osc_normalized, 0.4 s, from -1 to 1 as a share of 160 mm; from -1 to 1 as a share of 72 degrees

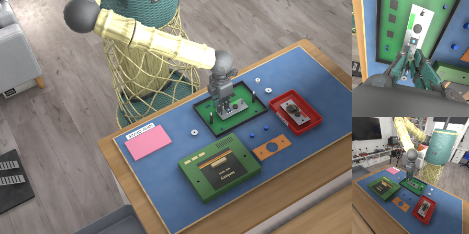R 751 -50 94, 0 0 -100, 100 -4 0, 13. Camera 1656 -652 1429, -56 25 -79, 51 85 -9

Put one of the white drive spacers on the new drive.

[-0.004, -0.008, -0.019, 0.000, 0.000, -0.001, 0.86]
